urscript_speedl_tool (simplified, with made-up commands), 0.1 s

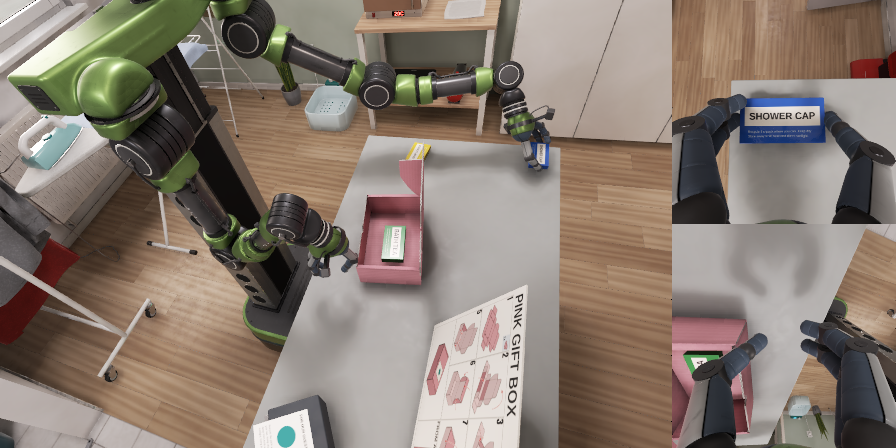R -165 802 494, -10 99 4, -99 -10 -2, 36, tips 0 -27 146, 12 26 146, -12 26 146. L 426 842 830, 53 83 -18, -40 6 -91, 86, tips 0 52 146, 12 -48 147, -12 -54 147. Base. Camera 1769, -15 78 61, 98 19 0

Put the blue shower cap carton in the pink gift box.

right: speedl(in_tool([0.000, 0.000, 0.000, 0.00, 0.00, 0.00]), a=5)
right: rq_move(182)
right: set_thumb([0.000, 0.000, 0.000])
right: set_index([0.000, 0.000, 0.000])
right: set_middle([0.000, 0.000, 0.000])
left: speedl(in_tool([-0.017, 0.058, -0.214, 0.05, -0.05, 0.09]), a=5)
left: rq_move(111)
left: set_thumb([0.000, 0.000, 0.000])
left: set_index([0.000, 0.000, 0.000])
left: set_middle([0.000, 0.000, 0.000])
set_base([0.000, 0.000, 0.00])
